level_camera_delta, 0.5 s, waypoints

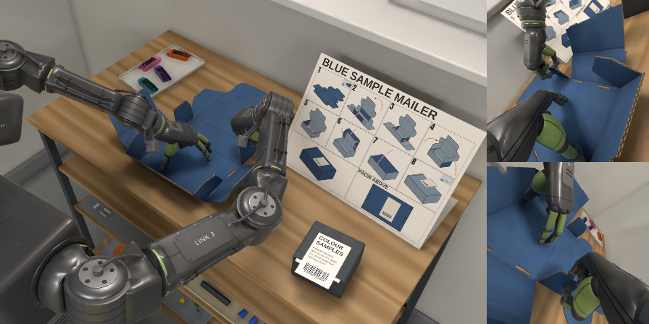R 11 959 958, 14 98 14, -74 1 67, 0, tips 17 36 106, 19 50 107, 6 45 62, -10 43 56, -22 42 51. L -152 976 908, 0 100 1, -94 0 -35, 96, tips 15 12 123, 23 -106 124, 6 -107 125, -10 -40 66, -21 -39 59. Base. Camera 999, 0 73 68, 100 0 0

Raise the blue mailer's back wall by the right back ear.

R490500495500494500500t502517489i504485487m500500500r500500500l501500501 L493502491498498504500t500499500i500500500m500500500r500500500l500500499 B500500500
